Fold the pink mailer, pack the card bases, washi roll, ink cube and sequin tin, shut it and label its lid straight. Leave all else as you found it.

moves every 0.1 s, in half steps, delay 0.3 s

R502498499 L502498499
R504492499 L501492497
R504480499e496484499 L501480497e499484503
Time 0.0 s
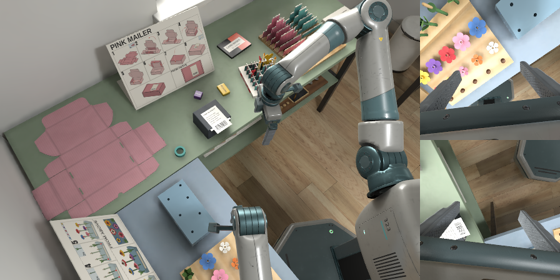C562 R553749398500600500513500401128e624663441 L527758297500600500487500599128e542702214

R501462497e496466499 L503462497e501466502
R501444497e496452499 L504446499e501452502
R503440497e497448499 L504440499e499446503
R504440499e498450501 L502442499e499448504
R502446499e496450501 L502446499e499450503
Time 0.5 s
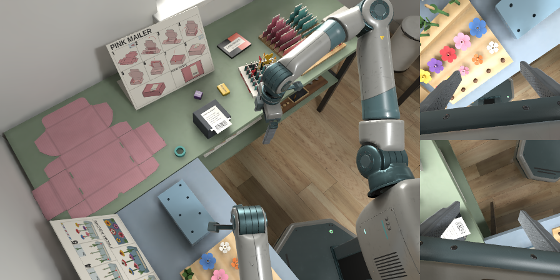C562 R553746398500600500513500401128e624660441 L527755297500600500487500599128e542699214

R502446499e496450501 L502446499e499450503
R502448499e494450500 L501448497e499450503
R502456499e492454503 L503456497e498456501
R504472499e492468503 L503472497e498472501
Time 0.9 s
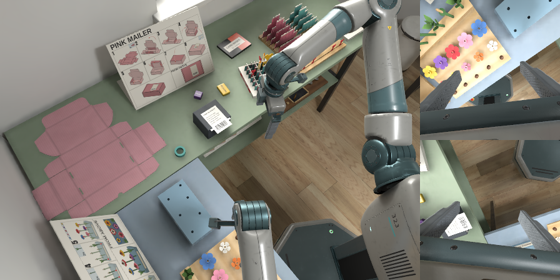C562 R553736398500600500513500401128e624651441 L527745297500600500487500599128e542689214

hold
R503496497
L502498499
hold
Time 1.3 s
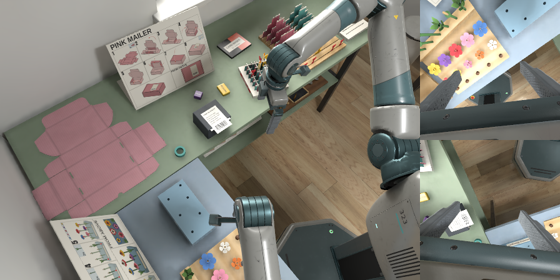C562 R553729398500600500513500401128e624642441 L527738297500600500487500599128e542681214

hold
hold
R502496499
R496498501501500504500
R489498504500500506500
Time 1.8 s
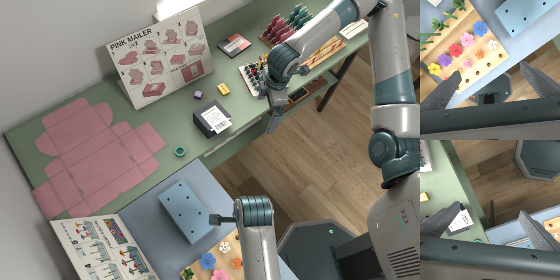C562 R553729398500600500513500401128e624642441 L527737297500600500487500599128e542681214

R481498505502498510500
R471496508501498515500
R462494512503498520500
R452492515503498525500
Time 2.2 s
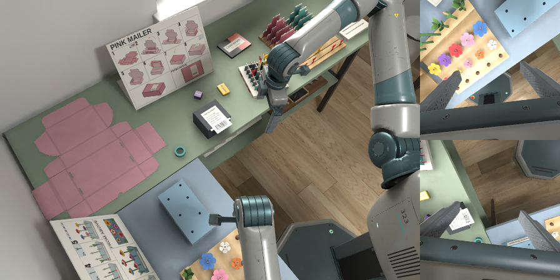C562 R551729399497600500513500401128e624642442 L527737297500600500487500599128e542681214

R444490516504496528500
R434484518503494533500
R428480520505494537500
R420472520506494540500
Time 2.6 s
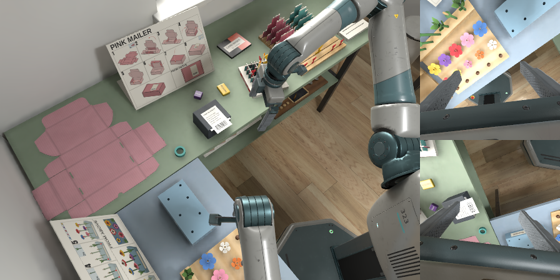C562 R544728401486599501514503401128e625644443 L527737297500600500487500599128e542681214

R416466520505492543500
R411456518506490547500
R408448516508488550500
R405436513509486554500e506546517
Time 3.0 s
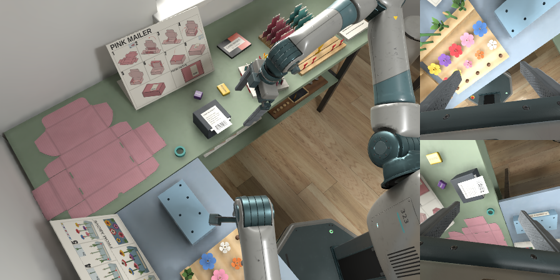C562 R531725405465594503516509402128e627648445 L527737297500600500487500599128e542681214

R405426509510484556500e504552518
R408416504512482557500e502554518
R413406495513478559500e502554516
R419394487514476561500
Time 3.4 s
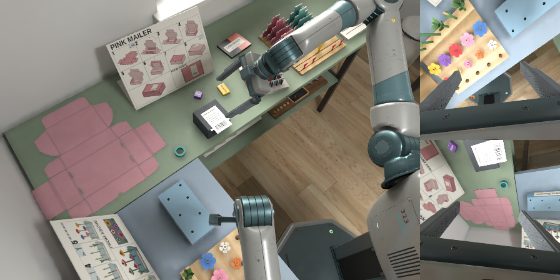C562 R514716408439579503520519404128e629654447 L527737297500600500487500599128e542681214

R428386477516474562500
R437380467519472563500
R448378457519470563500
R459376445519468563500
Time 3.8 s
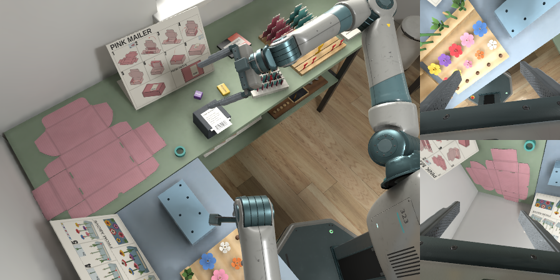C562 R498700407415553498523533409128e630663450 L527737297500600500487500599128e542681214

R469378432519464563500
R478386416516460562500
R486400403513454559500
R496420391513448553500
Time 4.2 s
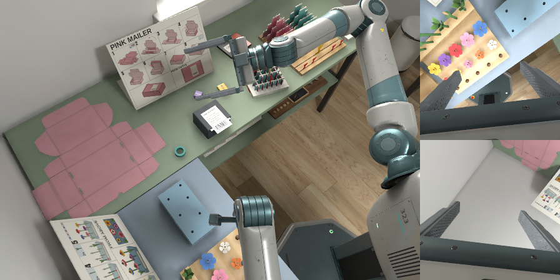C562 R489679400403520485523552418128e628671452 L527737297500600500487500599128e542681214

R506442381514444546500
R516466375517440541500
R525486370521440535500
R533508367528440530500e418542485 Le501502504
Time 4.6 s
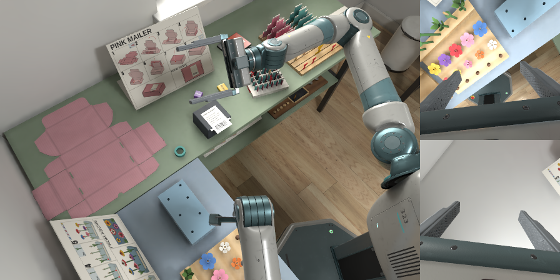C562 R486663383410490459524567430128e622682453 L527737297500600500487500599128e542681214

R540530369534440524500e415532482
R543552374541442519500e415518478 Le501502502
R545574384547444513500e416510475
R545592396553446511500e416502473
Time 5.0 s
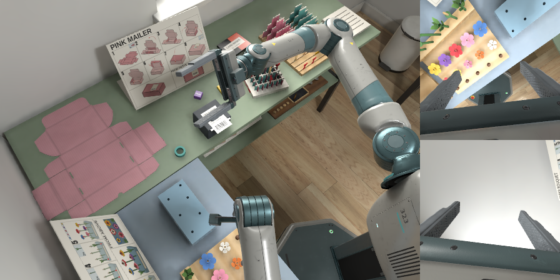C562 R490661361434481428531581450128e609691451 L527737297500600500487500599128e542681214

R541606413560450506500e417494471
R536616434563454503500e421488469
R531618457566460500500e426480465 Le499500504
R524620478567466497500e432474465
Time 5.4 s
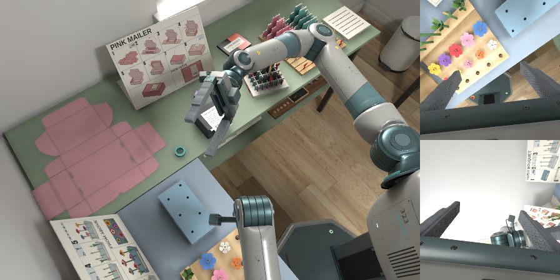C562 R498675341463501407535593487128e596693447 L527737297500600500487500599128e542681214

R517616500569472496500e433466463
R508608521570476494500e440462464
R501596538570482494500e439460460
R496582553570486494500e446460462
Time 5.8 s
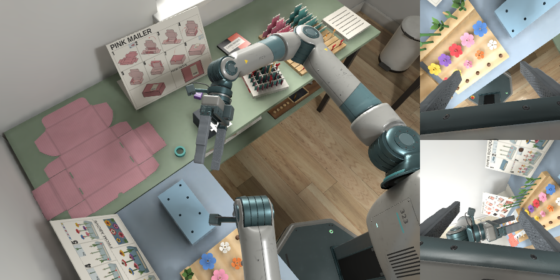C562 R502699334488542410532587536128e581689440 L527737297500600500487500599128e542681214

R492568565568492494500e453456464
R488552572564496496500e457454464
R486538578562500495500e465456468
R484524580558502496500e467458467
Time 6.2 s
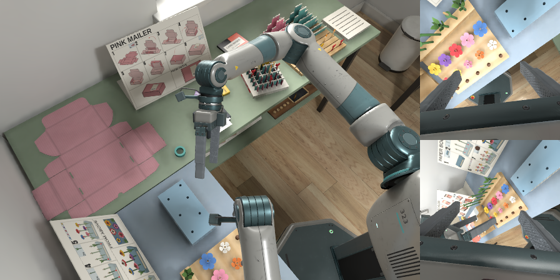C562 R502713341497572430530567568128e574683436 L527737297500600500487500599128e542681214

R486512579554504497500e472458470
R487502575548506497500
R489494570544506499500
R491488563538506499500
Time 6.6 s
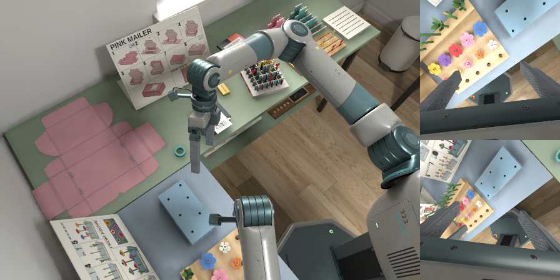C562 R499720355500592461531537587128e568676431 L527738297500600500487500599128e542681214

R492484554534506500500
R495484544528506501500
R498486535523506500500
R499488526517504500500e491482486
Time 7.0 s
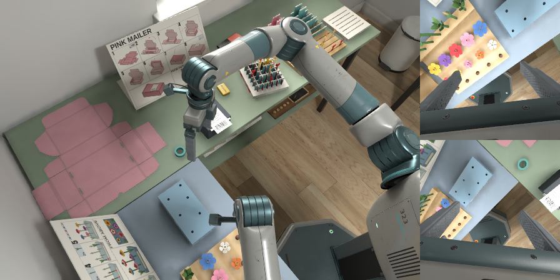C562 R497719368500599485535514593128e565670427 L527737297500600500487500599128e542681214

R499492515
hold
hold
hold
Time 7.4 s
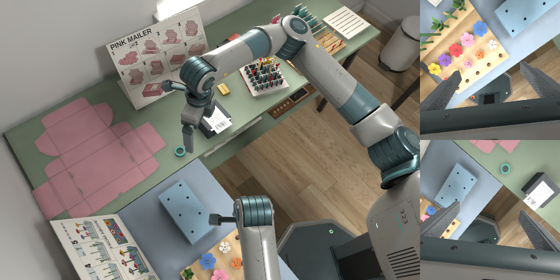C562 R496718374500600498538502593128e563667425 L527737297500600500487500599128e542681214

hold
hold
R505496496
R507494495
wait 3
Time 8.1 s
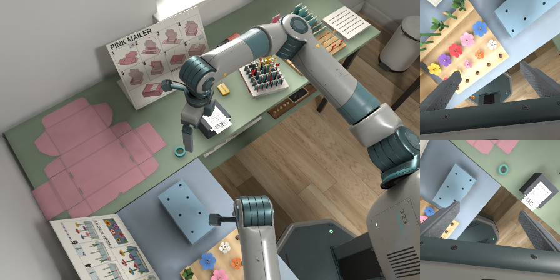C562 R496717374500600499538501593128e563666424 L527737297500600500487500599128e542681214

hold
B503498497
B509494491
B517489483
B524484475
B531478468
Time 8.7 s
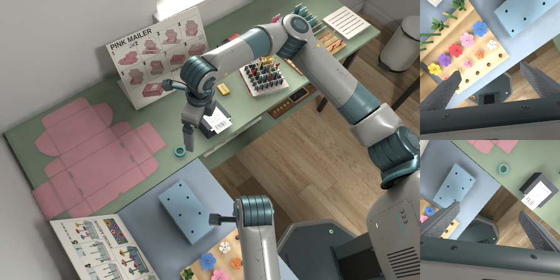C562 R496717375500600499538501592128e564665425 L527737297500600500488500599128e541681214

B537474462
B541471457
B545468452
B548465449
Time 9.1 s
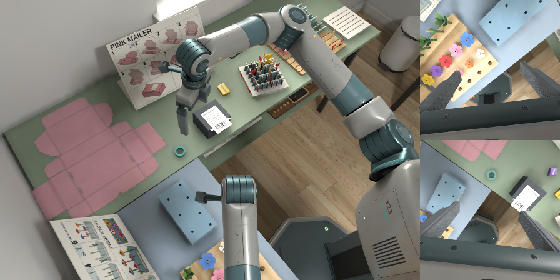C562 R492717392500600499545501590128e563666437 L517737312500600500495500600128e525681229

B550464447
B551463446
B551463446
B549464448
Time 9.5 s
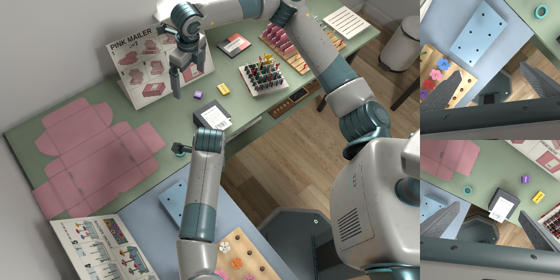C562 R487717427499600499557501582128e564666461 L501737344500600500509500600128e497681260

B547467450
B543469454
B539472459
B534476465
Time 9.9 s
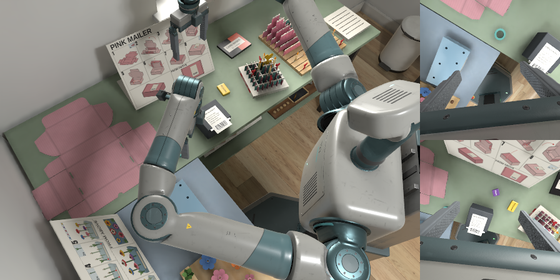C562 R488717467499600499570501572128e570666488 L488738383500600499525500597128e471681301

B528481471
B521486478
B513491485
B506496493
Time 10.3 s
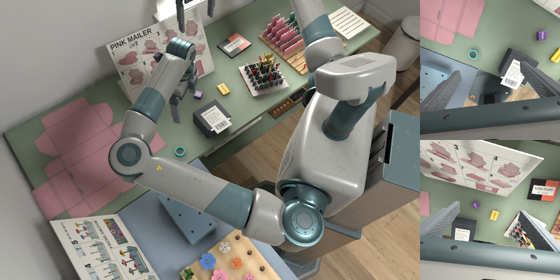C562 R494717498499600499578501562128e578665508 L483738415500600499538501593128e455681335

hold
hold
hold
hold
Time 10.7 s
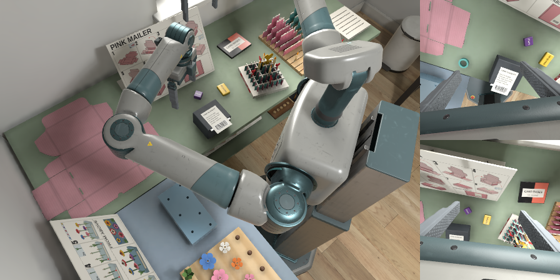C562 R497717509499600499581501558128e581665515 L482738427500600499542501591128e450681348

hold
hold
hold
R482510473499490503500 L484510474500492500491
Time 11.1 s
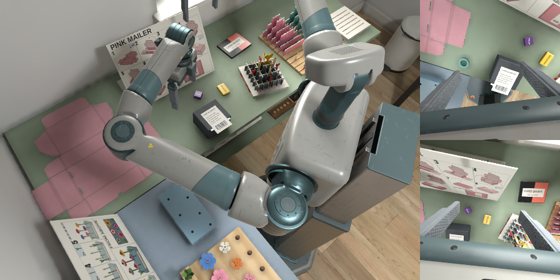C562 R497717508499600499581501558128e581665515 L482737426500600500542500591128e451681348

R457526447499480504495 L464522449500482500477
R431542421499470509500 L442538423500472500500
R414548404500464511496 L428546407500468500486
R409554395498460511500 L422552396500464500500
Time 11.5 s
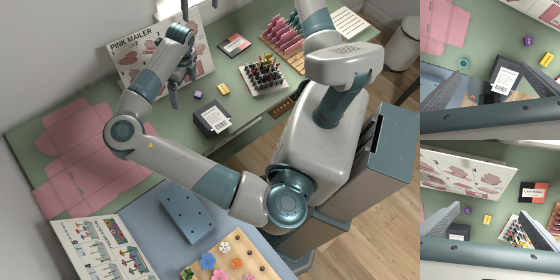C562 R496717508499600499580502560128e581666515 L482738426500600500541500591123e450681347

R407556391498458511497e418516479 L421552395500462500486
R407556391497458514500 L421552395500462500500
R407556391497458514497 L421554395500462500486
R407558391497458514500 L421554395500462500500
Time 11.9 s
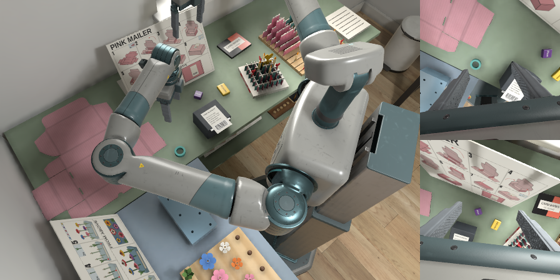C562 R482726493494600498566506575119e569668513 L470746411500600500524500597091e444686331

R407558391498458513500 L421554395500462500487
R407556391498458513500 L421552395500462500500
R408556393499458515496e406536451 L421552395500462500486
R408556393499460515500e408536446 L421552395500462500500
